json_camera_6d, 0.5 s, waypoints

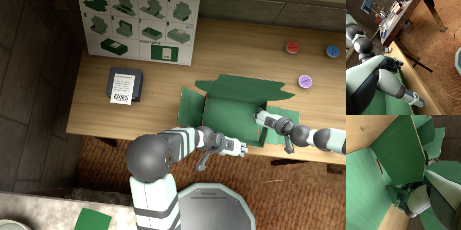R 339 -4 1040, 13 -37 92, -98 -18 7, 0, tips 13 28 91, 17 39 90, 5 40 53, -8 36 47. L 193 129 946, 7 23 97, -99 -10 9, 81, tips 13 11 103, 18 -90 104, 3 -90 105, -11 -91 102. Base. Camera 1040, 1 -22 -97
{"right": {"position": [0.339, -0.004, 1.040], "rotation": [-0.141, 0.910, 0.390, -0.981, -0.182, 0.068], "gripper": 0.000, "thumb": [0.013, 0.028, 0.091], "index": [0.017, 0.039, 0.090], "middle": [0.005, 0.040, 0.053], "ring": [-0.008, 0.036, 0.047]}, "left": {"position": [0.193, 0.129, 0.946], "rotation": [-0.117, 0.969, -0.220, -0.991, -0.099, 0.090], "gripper": 0.081, "thumb": [0.013, 0.011, 0.103], "index": [0.018, -0.090, 0.104], "middle": [0.003, -0.090, 0.105], "ring": [-0.011, -0.091, 0.102]}, "base": [0.000, 0.000, 0.000]}

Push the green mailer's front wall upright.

{"right": {"position": [0.341, -0.001, 1.050], "rotation": [-0.139, 0.915, 0.379, -0.981, -0.178, 0.070], "gripper": 0.000, "thumb": [0.016, 0.043, 0.083], "index": [0.019, 0.031, 0.083], "middle": [0.005, 0.038, 0.053], "ring": [-0.008, 0.036, 0.047]}, "left": {"position": [0.196, 0.129, 0.987], "rotation": [-0.117, 0.968, -0.221, -0.991, -0.099, 0.090], "gripper": 0.076, "thumb": [0.013, 0.004, 0.105], "index": [0.018, -0.082, 0.106], "middle": [0.003, -0.085, 0.105], "ring": [-0.010, -0.084, 0.102]}, "base": [0.000, 0.000, 0.000]}
